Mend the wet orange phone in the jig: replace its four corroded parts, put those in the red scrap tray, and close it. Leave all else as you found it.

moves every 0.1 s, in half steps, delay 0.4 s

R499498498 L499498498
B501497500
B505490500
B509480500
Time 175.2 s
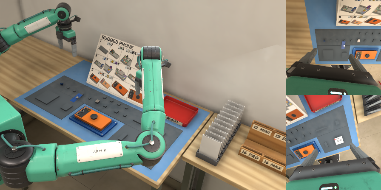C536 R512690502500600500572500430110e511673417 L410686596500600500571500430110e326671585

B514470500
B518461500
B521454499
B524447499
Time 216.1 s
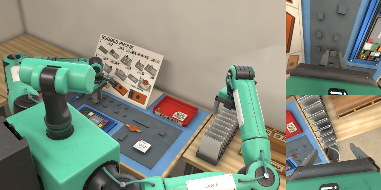C536 R592690472500600499572500430110e590673387 L450743566500600500443500418029e358681546

L500498498500500500496
hold
L500498498500500500496
hold
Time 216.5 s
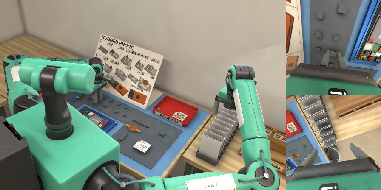C536 R592690472500600499572500430110e590673387 L450743566500600500443500418025e358681546

hold
hold
L500500498
hold
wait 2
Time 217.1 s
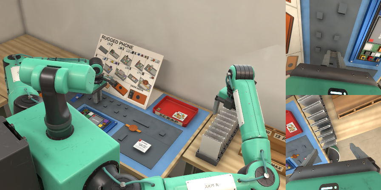C536 R592690472500600499572500430110e590673387 L450743566500600500443500418021e359681546

L498498498500500500515
L498498498500500500504
L500498498
L500498498500500500496
hold
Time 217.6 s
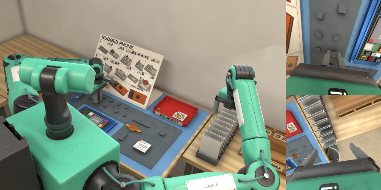C536 R592690472500600499572500430110e590673387 L450743566500600500443500418021e359681546

L500496498
L500494498500500500496
hold
L500496498502500500496
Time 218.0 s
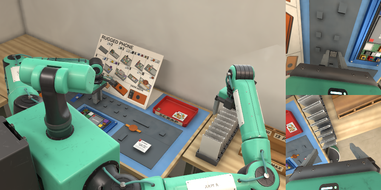C536 R592690472500600499572500430110e590673387 L450743566500600500443500418027e359681546

L500498498502500500496
hold
L500498498500500500496
hold
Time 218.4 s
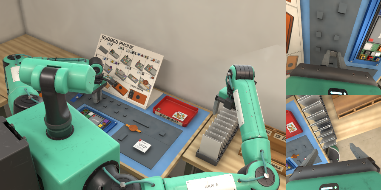C536 R592690472500600499572500430110e590673387 L450743566500600499443500418023e359681546

L500500498
hold
L500500498
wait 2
L499480496500500500504
L498460490
L494454464
L488460437
L483476416
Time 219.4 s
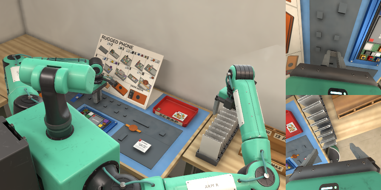C536 R592690472500600499572500430110e590673387 L450743566500600500443500418021e358681546

L481490408
L484502411
L486510421
L490518447
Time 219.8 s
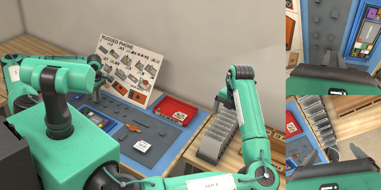C536 R592690472500600499572500430110e590673387 L449735559500600500443501418021e356680545

L494522477
L499516492
hold
hold
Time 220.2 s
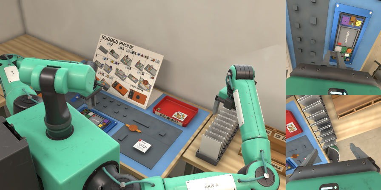C536 R592690472500600499572500430110e590673387 L445735541500600501443501418021e352679543

hold
hold
hold
hold
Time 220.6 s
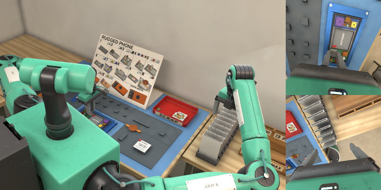C536 R592690472500600499572500430110e590673387 L445738538500600500443500418021e352680543

L500504498
L502510498
L502512498
L500508498
L500506498
L500504498
hold
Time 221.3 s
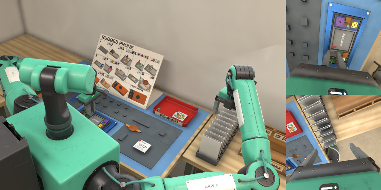C536 R592690472500600499572500430110e590673387 L445740538500600500443500418021e352680543

hold
L500500498500500500514
L500500498500500500508
hold
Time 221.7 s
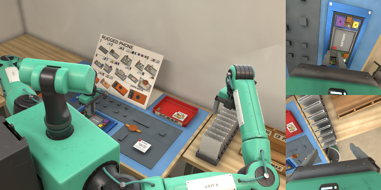C536 R592690472500600499572500430110e590673387 L445741538500600500443500418021e352681543

hold
L497494496
L491476495
L481460493500500500494
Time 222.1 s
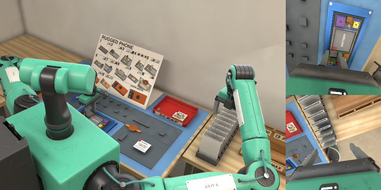C536 R592690472500600499572500430110e590673387 L445742538500600500443500418029e352681543

L453466483
L429484475500500500495
L434502478
L457510485
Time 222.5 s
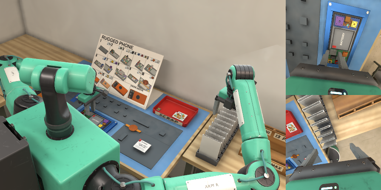C536 R592690472500600499572500430110e590673387 L444739537500600500443500418023e351680542

L481508493
hold
L500500498
hold
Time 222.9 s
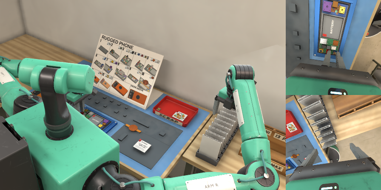C536 R592690472500600500572500430110e590673387 L431736533500600500443500418018e339676534

hold
hold
hold
L500504498
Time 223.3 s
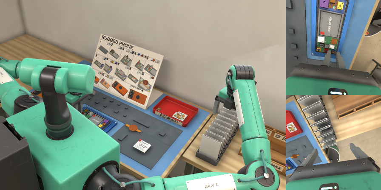C536 R592690472500600499572500430110e590673387 L430737533500600500443500418018e337676532

L500510498
L500516498
L500516498
L500510498
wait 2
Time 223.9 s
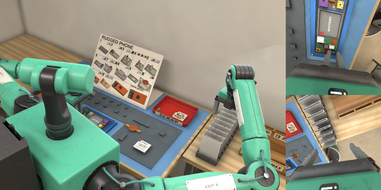C536 R592690472500600499572500430110e590673387 L430739533500600500443500418018e337676532

L500498498500500500494
hold
L500498498500500500496
hold
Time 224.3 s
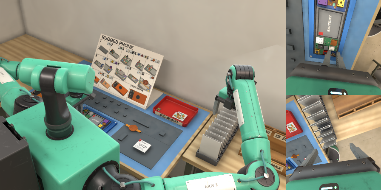C536 R592690472500600499572500430110e590673387 L430741533500600500443500418018e337676532

L500498498500498500496
L500498498500494500500
L500496498500492500500
L500494498
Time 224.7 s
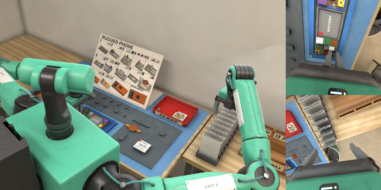C536 R592690472500600499572500430110e590673387 L430741533500600500443500418013e337676532

L500494498
L500496498502504500500
L500496498502508500500
L500496498500506500500
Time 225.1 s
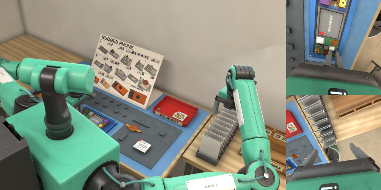C536 R592690472500600499572500430110e590673387 L430741533500600500446500416012e337676532

hold
hold
L502474498
L512452498
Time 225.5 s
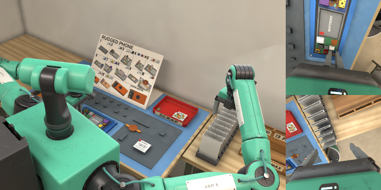C536 R592690472500600499572500430110e590673387 L430740533500600500444500417012e337676532

L545452501
L580466506e585514564
L603482508e609512572
L611492509
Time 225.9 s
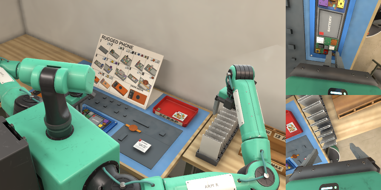C536 R592690472500600499572500430110e590673387 L430738533500600500443500418012e337676532

L610498507
L608498507
L608498507
L610498507
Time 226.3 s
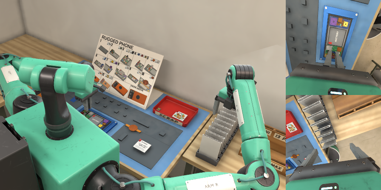C536 R592690472500600499572500430110e590673388 L445731534500600500443500418012e352678543

L611498509
L609498509e611502513
L609498509
L609498509
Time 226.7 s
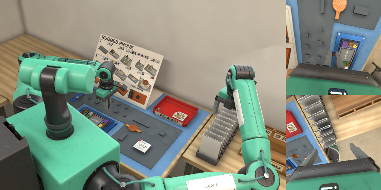C536 R592690472500600499572500430110e590673387 L469731537499600499443499418012e377681553

L609498509
L609498509502500498500
L609498509
L609498509e605494475
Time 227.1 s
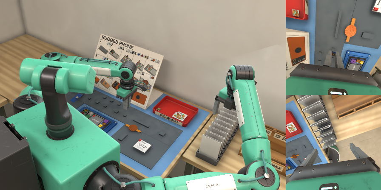C536 R592690472500600499572500430110e590673387 L493731539499600499443499418012e402682557

L611498509
L607504509
L595526509
L579548510
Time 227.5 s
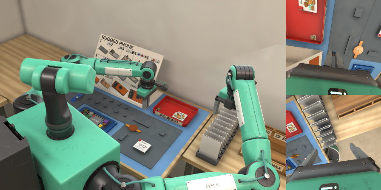C536 R592690472500600499572500430110e590673387 L517731541499600499443499418012e425683554

L546558507
L517554503
L500536502
L496518503
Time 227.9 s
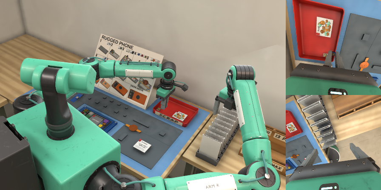C536 R592690472500600500572500430110e590673387 L540733542499600499443499418012e446683547

hold
L496502501
hold
hold
